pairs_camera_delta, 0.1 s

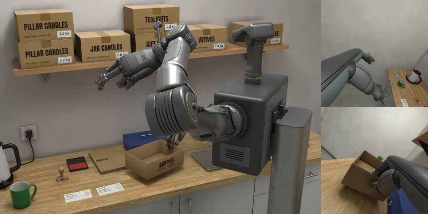R 65 225 2122, -34 94 -2, -69 -26 -67, 0, tips 17 46 148, 27 64 149, 7 65 149, -12 51 67, -26 49 61. L -135 -82 1224, -47 53 71, 77 -15 62, 114, tips 18 13 147, 28 -124 148, 8 -124 149, -12 -48 79, -26 -46 71. Camera 1029, -1 -94 -34

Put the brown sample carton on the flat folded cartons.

R: position x=-2 y=-4 z=-2 rotation rx=-0.4 ry=+0.1 rz=+0.4 grip=-1 thumb thumb_x=+2 thumb_y=+20 thumb_z=-7 index index_x=-1 index_y=-8 index_z=-3 middle middle_x=-1 middle_y=-9 middle_z=-4 ring ring_x=+0 ring_y=+1 ring_z=+0 little little_x=+1 little_y=-1 little_z=+0 | L: position x=+0 y=+0 z=+0 rotation rx=+0.0 ry=+0.0 rz=+0.1 thumb thumb_x=+0 thumb_y=+0 thumb_z=+0 index index_x=-1 index_y=+0 index_z=+0 middle middle_x=+0 middle_y=+0 middle_z=+0 ring ring_x=+0 ring_y=+0 ring_z=+0 little little_x=+1 little_y=+0 little_z=+0
